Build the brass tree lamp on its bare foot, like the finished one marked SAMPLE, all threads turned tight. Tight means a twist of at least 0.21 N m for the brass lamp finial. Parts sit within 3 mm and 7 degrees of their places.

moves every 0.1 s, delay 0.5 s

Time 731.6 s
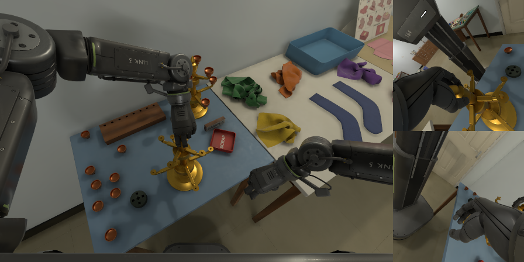C554 R545633291500600500403500475020t513523605i520556605m505556606r492534555l482533550e623556264 L488612326501600500483500599020t517477604i519444605m503446604r491464547l482464543e433537312 E500554

Lt499501500i499498500m499498500
Lt499502500i499498500m500498500
Lt498506500i500494500m500494500r500500501l500500501
Lt496507500m501495500r500503503l501502504
Lt496504500i501498500m502496500r500501504l500501503
Lt497501500i501500500r500501503l501502504
L498500498500495500500m501499500r500500505l500500503
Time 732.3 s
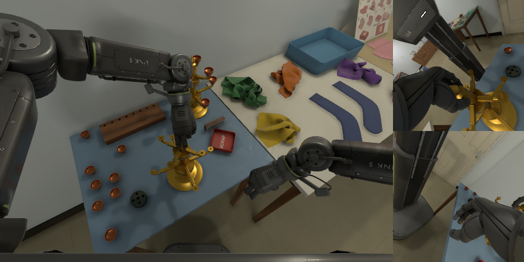C554 R545633291500600500403500475020t513523605i520556605m505556606r492534555l482533550e622556264 L488612326501600500484500599025t518480604i519441605m503443605r491464547l482464543e433537312 E500554

L499500498500477500500l500500501
L499499498500459500500r500500503l500500501e472492492
L498499499500446500500l500500501
L498499499500440500500r500500501
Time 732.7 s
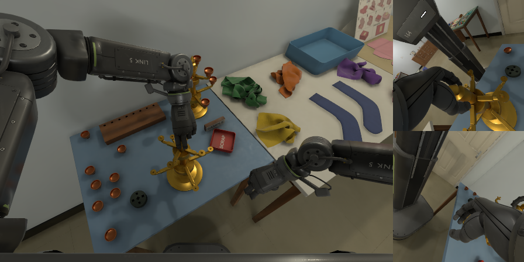C554 R545633291500600500403500475020t513523605i520556605m505556606r492534555l482533550e622556264 L488612326500600500484500599036t514486604i519436605m504438605r491466550l482466546e433537312 E500554

L498499499500437499500
L499499498500437499500
L499498498500437499500
L500498499500443499500
